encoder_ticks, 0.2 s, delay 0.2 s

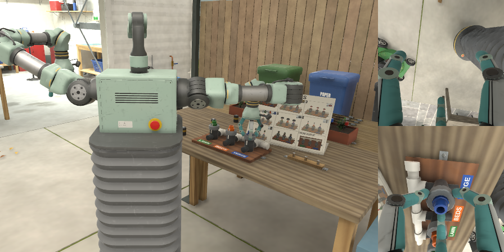R joints 37 90 -46 113 -123 99 63, 335 -500 98, 0 0 -100, -34 94 0, 51, tips 0 -35 145, 29 16 146, -28 17 145. L joints -10 116 26 120 -95 107 -86, 333 385 313, 0 0 -100, 0 -100 0, 142, tips 0 82 147, 71 -41 147, -71 -41 147. Torso joints 401. Base. Camera -1133 -149 644, 95 -3 -32, -3 -100 2
2473,3075,1530,3339,645,3176,2765,51,0,-35,145,29,16,146,-28,17,145,1934,3372,2341,3418,970,3269,1071,142,0,82,147,71,-41,147,-71,-41,147,401,0,0,2048

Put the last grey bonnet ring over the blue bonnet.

2466,3076,1534,3337,652,3166,2753,56,0,-38,146,32,17,146,-31,18,145,1934,3372,2341,3418,971,3269,1071,142,0,82,147,71,-41,147,-71,-41,147,401,0,0,2048
